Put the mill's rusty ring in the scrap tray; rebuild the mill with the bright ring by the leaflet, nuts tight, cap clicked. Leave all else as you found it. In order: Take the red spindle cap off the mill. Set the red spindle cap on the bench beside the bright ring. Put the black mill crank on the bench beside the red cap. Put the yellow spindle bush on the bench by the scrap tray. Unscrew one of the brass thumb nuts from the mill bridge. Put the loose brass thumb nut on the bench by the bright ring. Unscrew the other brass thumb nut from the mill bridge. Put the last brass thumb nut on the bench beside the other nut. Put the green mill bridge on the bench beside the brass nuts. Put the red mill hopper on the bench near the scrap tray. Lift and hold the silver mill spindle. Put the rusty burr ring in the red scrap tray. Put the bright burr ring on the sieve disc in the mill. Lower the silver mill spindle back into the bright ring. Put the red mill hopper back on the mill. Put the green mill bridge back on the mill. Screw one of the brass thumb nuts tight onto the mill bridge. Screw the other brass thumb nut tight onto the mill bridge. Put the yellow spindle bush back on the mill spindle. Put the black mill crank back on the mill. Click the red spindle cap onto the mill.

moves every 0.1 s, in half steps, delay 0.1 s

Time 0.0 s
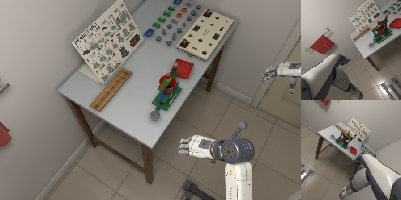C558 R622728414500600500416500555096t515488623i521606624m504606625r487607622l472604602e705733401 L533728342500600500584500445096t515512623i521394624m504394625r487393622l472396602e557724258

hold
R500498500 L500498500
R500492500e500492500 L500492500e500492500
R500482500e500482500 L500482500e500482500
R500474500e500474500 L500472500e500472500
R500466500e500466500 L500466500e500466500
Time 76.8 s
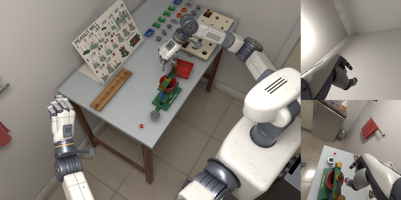C558 R511746457500600499414499449019t515525624i515575628m506543574r490540566l478539559e603732467 L408689374436510576457577453016t515475625i515431626m506457574r490460566l479461559e468689256

L473716660438462407500
L519658623435482429500
L555590589440500453500
L568532555452514474500
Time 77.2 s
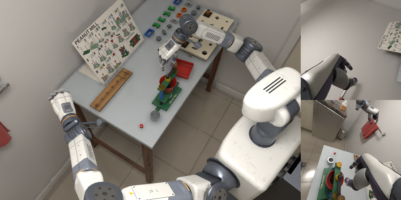C558 R510746457500600499414500449019t515525624i515575628m506543574r490540566l478539559e603732467 L400725400442565549510565425016t515475625i515431626m506457574r490460566l479461559e460672291

L576514536457524481500
L587516545458530477500e509484543
L591520572465526470500e478534538
L582526595477512464500e457572548
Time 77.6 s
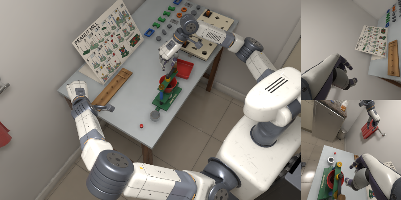C558 R511746457500600499414499449019t515525624i515575628m506543574r490540566l478539559e603732467 L417731410462587532506536407016t515475625i515431626m506457574r490460566l479461559e465662305

L568528596487498465500e463574562
L563524589490494469500e481554574
L559518578489492475500e485560570
L555514567488490479500
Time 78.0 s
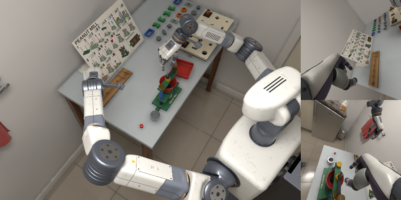C558 R510746457500600499414500449019t515525624i515575628m506543574r490540566l478539559e603732467 L433737429485597520509522403016t515475625i515431626m506457574r490460566l479461559e458675317

Re500500500 L543512558488486481500
L532508552489484485500
L529498555484486488500
L532504562476482489500
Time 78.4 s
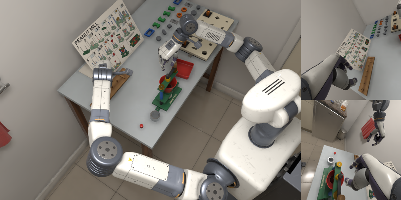C558 R510746457500600499414499449019t515525624i515575628m506543574r490540566l478539559e603732467 L442739438495598517519517403016t515475625i515431626m506457574r490460566l479461559e456688324

L535506577472478488500
L529504586466478489500
L522504590461474490500
L525500595459470489500
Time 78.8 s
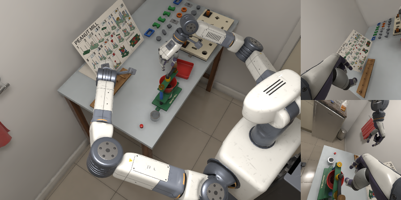C558 R511746457500600499414499449019t515525624i515575628m506543574r490540566l478539559e603732467 L445739439497598520523520405016t515475625i515431626m506457574r490460566l479461559e456688324

L523498597455470491500
L516496599451470492500
L512498601448472495500
L505498601446474497500
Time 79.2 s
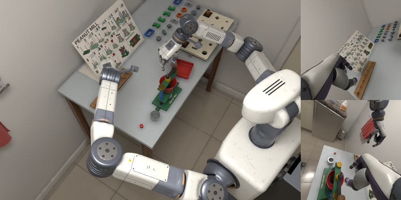C558 R511746457500600499414499449019t515525624i515575628m506543574r490540566l478539559e603732467 L448738440500597524532523408016t515475625i515431626m506457574r490460566l479461559e456688324

L505498603446472495500
hold
L507496604
hold
hold
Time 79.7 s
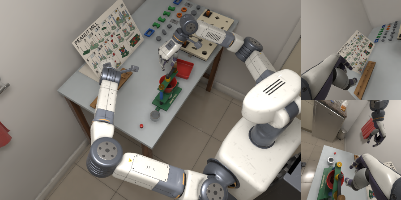C558 R511746457500600499414499449019t515525624i515575628m506543574r490540566l478539559e603732467 L448738440500597524532522408016t515475625i515431626m506457574r490460566l479461559e456688324

hold
L506502599
L504510589445472490500
L501520572446474485500
L492534549446484483500
Re501500496 L480548518447494479500
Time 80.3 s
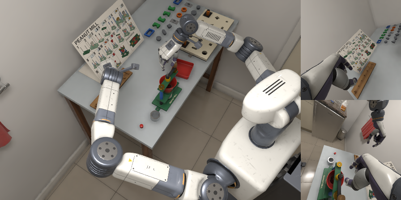C558 R511746457500600499414499449019t515525624i515575628m506543574r490540566l478539559e603732467 L449738440504597525540521411016t515475625i515431626m506457574r490460566l479461559e456688324

L471548490455496478500
L465542462465496480500
Re502494500 L456530425479494483500
L450518387496492489500
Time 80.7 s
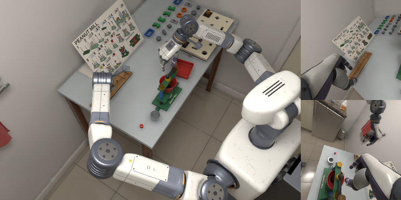C558 R511747457500600499414499449019t515525624i515575628m506543574r490540566l478539559e602735467 L443747431517598507545499411016t515475625i515431626m506457574r490460566l479461559e455690324

L449508352507488497500
L453504335505486505500
L455492333502484511500
L463488337497484516500
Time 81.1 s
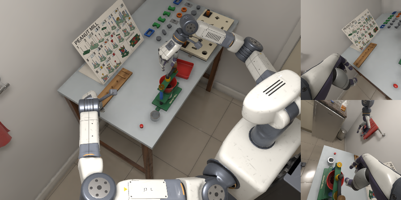C558 R510746456500600499414499449019t515525624i515575628m506543574r490540566l478539559e603732467 L433749400517598512553501415016t515475625i515431626m506457574r490460566l479461559e453690298

L473480345492486521500
L484470354488486526500
L494464370486488528500
L503462390484492527500
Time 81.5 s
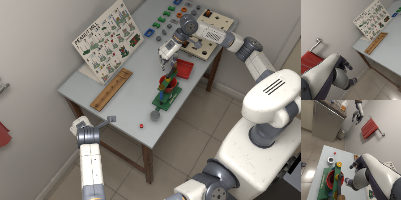C558 R511746457500600499414499449019t515525624i515575628m506543574r490540566l478539559e603732467 L427744368500600508561506421016t515475625i515431626m506457574r490460566l479461559e460695267

L506466413483494525500
L509470437483496521500
L507476455486498518500
L506482471491498512500
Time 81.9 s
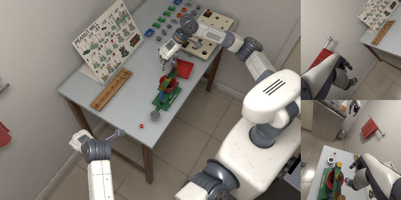C558 R511746457500600499414499449019t515525624i515575628m506543574r490540566l478539559e603732467 L428738351484599498563509423016t515475625i515431626m506457574r490460566l479461559e467704253

hold
L501496496498500502500
hold
hold
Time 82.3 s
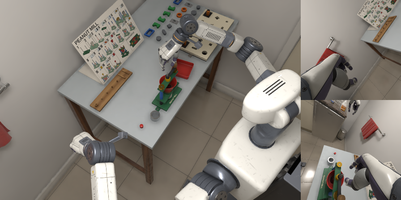C558 R511746457500600499414499449019t515525624i515575628m506543574r490540566l478539559e603732467 L429736348480598495563509423016t515475625i515431626m506457574r490460566l479461559e468706251

hold
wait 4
Rt500495501i501506501m500500505
Rt499483503i503518500m499506524
Rt500472501i506527497m498530544
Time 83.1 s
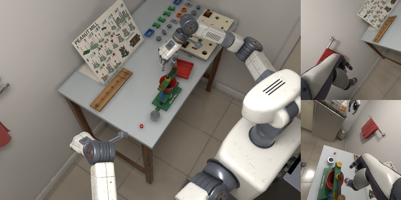C558 R511746457500600499414499449025t515522625i515580628m507543578r490540566l478539559e603732467 L429736348480598495563509423016t515475625i515431626m506457574r490460566l479461559e468706251

Rt500470497i506525494m498551542
Ri506515496m501550522
Rm503534505
Ri502503499m502516500
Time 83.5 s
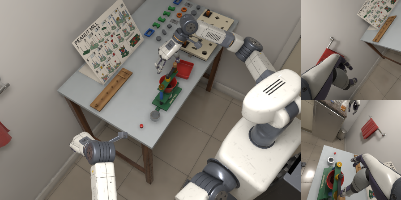C558 R511746457500600499414499449096t515490623i523606624m505596626r490540566l478539559e603732467 L429736348480598495563509423016t515475625i515431626m506457574r490460566l479461559e468706251

hold
hold
Ri500499500
hold
hold
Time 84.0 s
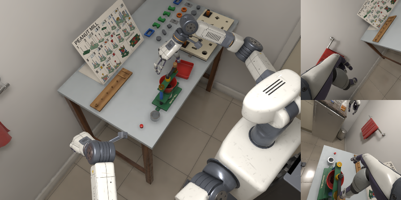C558 R511746457500600499414499449096t515488623i524607624m506606626r490540566l478539559e603732467 L429736348480598495563509423016t515475625i515431626m506457574r490460566l479461559e468706251

hold
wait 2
Ri500504499
hold
hold
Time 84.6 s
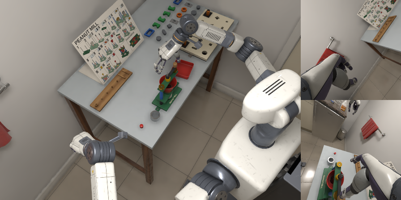C558 R511746457500600499414499449096t515488623i523604625m506606626r490540566l478539559e603732467 L429736348480598495563509423016t515475625i515431626m506457574r490460566l479461559e468706251

hold
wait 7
R500504500500510500500t500510502i500492502m500494500e513494499 L503512495500500498500e506500493
R500508500500520500500t500517502i500485502m500488500 L508526489501500496500
R500510498500524500500t500516501i500486501m500489500 L514540481502500492500
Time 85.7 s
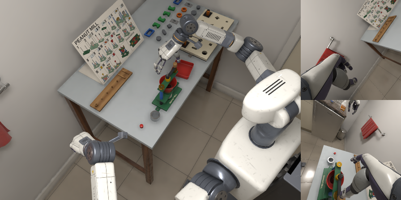C558 R510746457500600499413499451096t515491623i523604625m506605626r490540566l478539559e604732467 L429737348480598495563508423016t515475625i515431626m506457574r490460566l479461559e468706251

R500512498500524500500t500511500i500491499m500489500 L519550475502500490500
R500510498500524500500t500511500i500492499m500488500 L519552475504500489500
R500512498500524500500t500514500i500490500m500488500 L519554475504500489500
R500510498500526500500t500513500i500488500m500488500 L519554475502500490500
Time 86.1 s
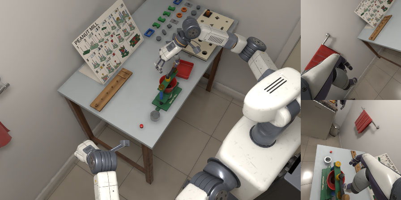C558 R511749457500600499406500466064t515509625i523587625m506588626r490540566l478539559e607732467 L433746344486599496563506423016t515475625i515431626m506457574r490460566l479461559e472713246

R500510498500524500500t500509500i500488500m500488500 L519552475502502490500
R500510500500524500500t500500499i500499500m500498500 L519552475502502488500
R500512500500524500500t501505499i500497500m500496499r500500499l501500499 L519552475502500488500
R500512500500524500500t500501500m500498500r500501500l501500500 L517546479502500490500
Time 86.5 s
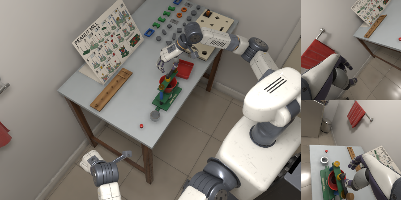C558 R511751457500600499401500484039t515521625i523574626m506575626r490540566l478539559e610733467 L437757339494600499563503422016t515475625i515431626m506457574r490460566l479461559e478723242

R500510498500524500500t500505499i500495499m500495499r500500499l500500499 L514536482501500494500
R500510498500526500500t500499500i500497500m500497500r500500501l500500501 L509524488501500496500e517512489
R500510498500524500500t500503500i500498500r499500500 L506516493
R500512500500524500500t500497500i500501500m500501500r500500501 L502506498500500498500
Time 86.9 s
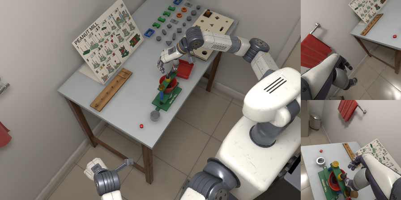C558 R511753456500600499400500502032t515525624i523571625m506572625r490540565l479539559e611734467 L440765335499600500563500423016t515475625i515431626m506457574r490460566l479461559e483730239

R500512500500524500500t500499500i501500500m500499500 L500502500
R500512500500524498500
R500510500502524498500m500499500
R500510500502524500500
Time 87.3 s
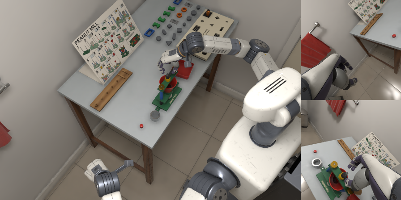C558 R511756456500600499402500519033t515523624i524571625m506571625r490540566l479539560e611735467 L441766335500600500563500422016t515475625i515431626m506457574r490460566l479461559e483730238

R500510498500524500500
R500510498500524500500
R500512500500524500500
R500514500500522500500
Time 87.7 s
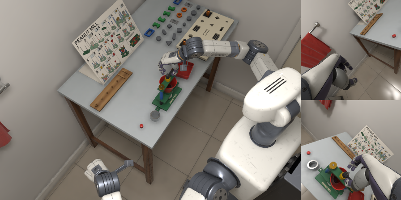C558 R511758456500600500407500536033t515523624i524571625m506570625r490540566l479539560e610736466 L441766335500600500563500423016t515475625i515431626m506457574r490460566l479461559e483730238

R500518500500518500500
R500526500e500504498
R500532500
R500522500
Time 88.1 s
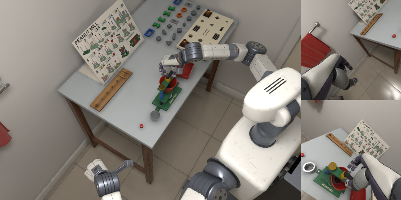C558 R511762456500600500412500547033t515523624i524571625m506570625r490540566l479539560e610738466 L440766335500600500563500423016t515475625i515431626m506457574r490460566l479461559e483730238

hold
hold
Rt500504500i500494500m500495500 L500500500
Rt500510500i500488500m500489500
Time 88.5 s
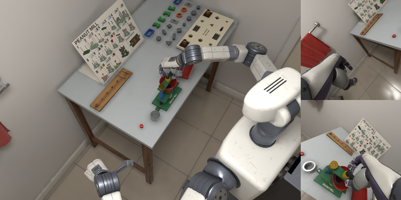C558 R511764456500600500412500547032t515523624i524571625m506570625r490540566l479539560e610739465 L441766335500600500563500423016t515475625i515431626m506457574r490460566l479461559e483730238

Rt500510500i499488500m500489500
Rt500509500i499494500m500495500
Rt500498500m500499500
Rt500503499i499496499m500498499r500500499l500500499
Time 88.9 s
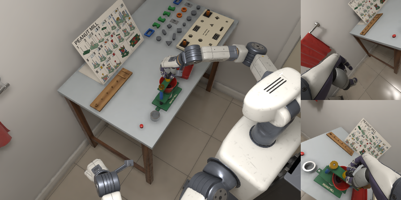C558 R511764456500600500412500547015t515531625i524561626m506561626r490540566l479539560e610739465 L441766335500600500563500423016t515475625i515431626m506457574r490460566l479461559e483729238

Rt501509497i499494498m500495498r500500497l500500497
Rt501510497l501500497
Rt501507498i499496498m500497498r500500497l501501497
Rt501507498i499495498r500500497l501501497
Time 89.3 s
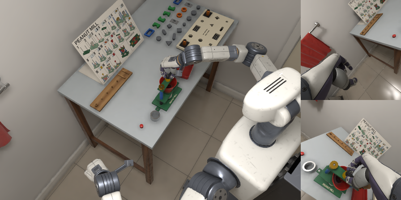C558 R511764456500600500412500547014t515531624i524560626m506560625r490540564l479539557e610739465 L441766335500600500563500423016t515475625i515431626m506457574r490460566l479461559e483729238

Rr500500497
Rr500500497l500500498
Rt501508498r500500497l500500498
Rl500500498
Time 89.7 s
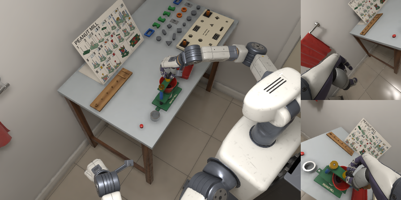C558 R511764456500600500412500547014t515531624i524560625m506560625r490540560l479540554e610739465 L441766335500600500563500423016t515475625i515431626m506457574r490460566l479461559e483729238

R500490500m500496499r500501498l500501498
R500474500
R500458500t501509497i499494498r500501499l500501499
R500450500r499501499l500501499
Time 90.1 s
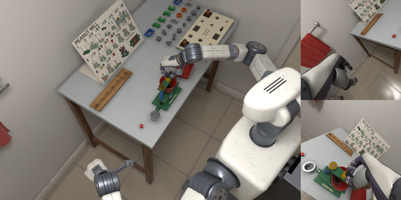C558 R511761456500600500412500547014t515531624i524560625m506560625r490541557l479541552e610738466 L440766335500600500563500423016t515475625i515431626m506457574r490460566l479461559e483729238

R499446496
R495442487500502500500r500501499
R487450465t501510497r500502499
R478470440500502498500
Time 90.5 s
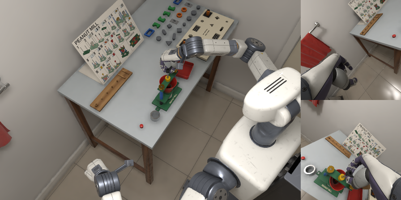C558 R510750454499600500412499548014t515531624i524560625m506560625r490542556l478542551e606733467 L441766335500600500563500423016t515475625i515431626m506457574r490460566l479461559e483729238

R468494418500502498500m499495498
R464514407500502500500
R463534402500502500500e431514479
R465546405500502500500
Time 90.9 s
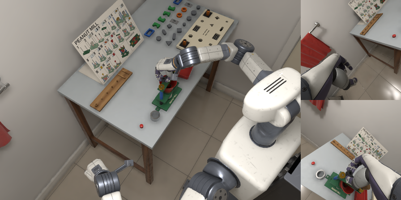C558 R504749437500600500413500549014t515531623i524560625m506560625r490543556l478542551e594733465 L440766335500600500563500423016t515475625i515431626m506457574r490460566l479461559e483729238

R468554409500504500500
R469560412
R471566416500502500500
R470572420500502500500
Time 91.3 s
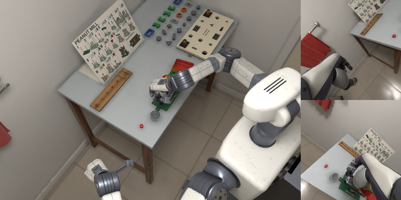C558 R497761418500600500414500551014t515531623i524560625m505560625r490543556l478542551e580738458 L441766335500600500563500423016t515475625i515431626m506457574r490460566l479461559e483730238

R472578427
R474582431500502500500e464540458
R478586438500504500500e472540459
R481592445e480544459
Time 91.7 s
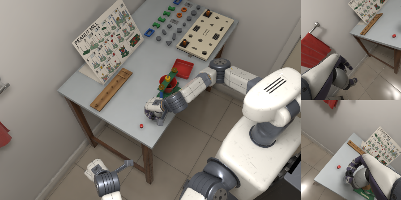C558 R491777403500600500415500553013t515531623i524560625m505560625r490543556l478542551e570747449 L441766335500600500563500423016t515475625i515431626m506457574r490460566l479461559e483729238

R483600454500502502500e490548461
R487602465500502502500t500510497e497546465
R491594476e504542470
R497574487500502500500e506532479
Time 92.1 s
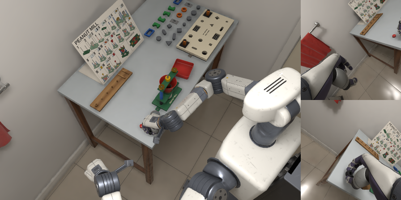C558 R488798394500600500416500554013t515532623i524560625m505560625r490543556l478542551e567757441 L441766335500600500563500423016t515475625i515431626m506457574r490460566l479461559e483729238

R499554496e509522488
R500538500e508514493
R500520500
hold
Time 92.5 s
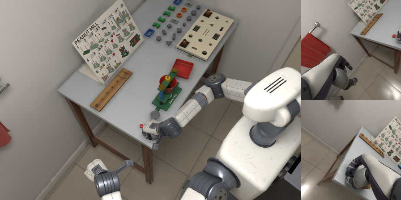C558 R487809393500600500416500555013t515532623i524560625m505560625r490543556l478542551e569762438 L441766335500600500563500423016t515475625i515431626m506457574r490460566l479461559e483729238

hold
hold
Le502512500
Le504526503
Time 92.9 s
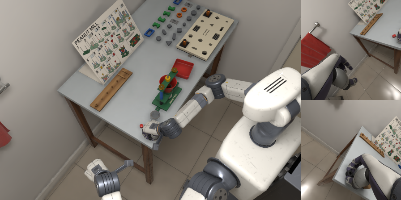C558 R488809393500600500416500555013t515532623i524560625m505560625r490543556l478542551e569762438 L441766335500600500563500423016t515475625i515431626m506457574r490460566l479461559e483729238

Le502536509
Le504542511
Le505546513
Le505548517
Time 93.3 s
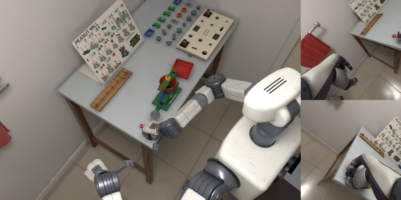C558 R488809393500600500416500555013t515532623i524560625m505560625r490543556l478542551e569762438 L440766335500600500563500423016t515475625i515431626m506457574r490460566l479461559e484736240

R500502500 Le504552519
Le505556524
Le506558530
L499500504e502548529
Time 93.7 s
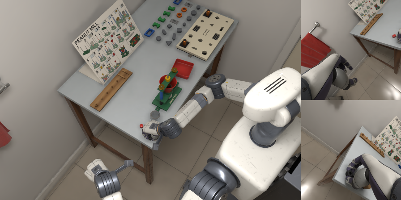C558 R488809393500600500416500555013t515532623i524560625m505560625r490543556l478542551e569762438 L441766335500600500563500423016t515475625i515431626m506457574r490460566l479461559e485747244

L499500514e492520521
L497500532500502500500
L497500554500504500500
L497498573500504500500
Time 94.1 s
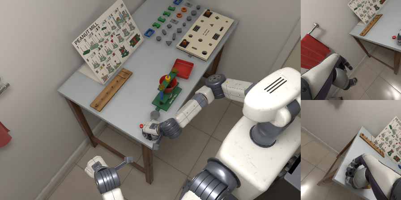C558 R488809393500600500416500555013t515532623i524560625m505560625r490543556l478542551e569762438 L440766339500600500562500422016t515475625i515431626m506457574r490460566l479461559e483752249

L495496585500504500500e436470550
L496496589502504500500e444504574
L498494598502506500500e451534598
L500492606500506500500
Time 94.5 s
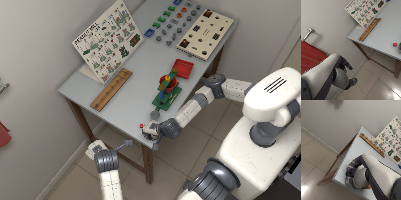C558 R488809393500600500416500555013t515532623i524560625m505560625r490543556l478542551e569762438 L439766357500600500560500420016t515475625i515431626m506457574r490460566l479461559e471747259

L501486613500506500500
L503484613502506500500
L503480611502506500500
L504478607500506502500
